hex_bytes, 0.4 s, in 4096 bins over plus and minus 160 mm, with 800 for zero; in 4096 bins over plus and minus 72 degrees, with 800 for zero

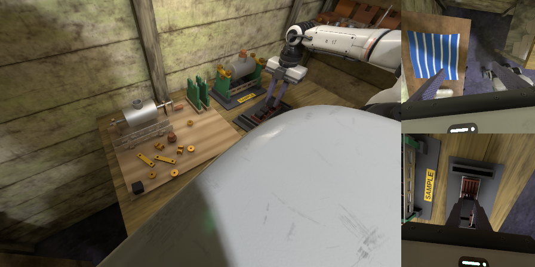R 302 451 555, 0 100 0, 66 0 -75, 28. L -561 232 -88, 0 100 0, 69 0 72, 128. Base. Head -46 50. Camera 527, 0 77 64, 100 0 0

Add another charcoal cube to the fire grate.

8038018B4800800800D03800800800800800800000800800800800800
